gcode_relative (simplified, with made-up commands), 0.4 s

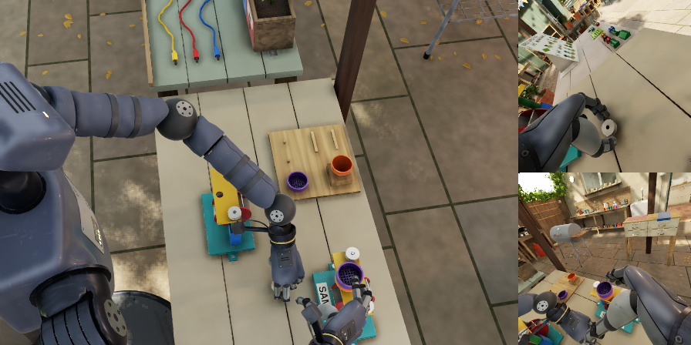R 500 -262 303, 7 76 -64, 100 -9 0, 96, tips 15 -12 123, 21 106 124, 4 106 125, -13 107 122, -28 104 102. L 472 -118 24, 0 0 -100, 25 97 0, 39, tips 15 -20 124, 24 -73 126, 6 -74 125, -10 -40 66, -21 -39 60. Base. Camera 189 -553 1403, 23 46 -86, 91 -41 2

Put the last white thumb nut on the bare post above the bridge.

T2 G91 G1 X-0.8 Y-0.2 Z-5.3 A0.0 B0.0 C0.0 S32.3
T2 M100 (thumb) 0.2 -4.9 0.0
T2 M100 (index) 0.0 5.9 0.0
T2 M100 (middle) 0.0 4.9 0.0
